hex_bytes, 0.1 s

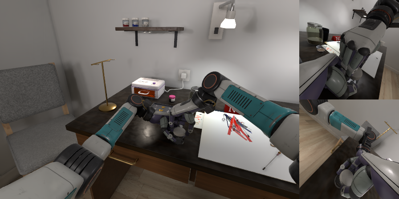R 113 355 488, 0 100 0, -91 1 41, 25, tips 15 15 122, 15 74 123, 6 37 86, -8 31 79, -18 32 70. L 115 387 493, 46 60 -65, -82 0 -58, 16, tips 16 -20 122, 15 -70 123, 7 -31 73, -8 -29 66, -16 -31 58. Camera 409, 0 42 91, 100 0 0

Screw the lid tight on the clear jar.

80C7F77FF800800800E9B80D8C77CD8177457DA8017E57D78007F57D27FE7F17DF80980680A7F9800805FDA800800800800800800800800800800800800800800800
